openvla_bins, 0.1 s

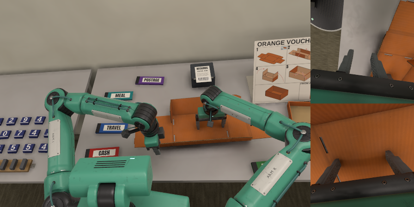R 257 103 1256, 14 63 77, -99 9 10, 103. L 9 174 1079, 22 63 75, 0 -76 64, 39. Base. Camera 1070, -14 -63 -76

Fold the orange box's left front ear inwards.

128 128 128 128 128 128 239 130 131 143 128 129 128 148 128 128 128
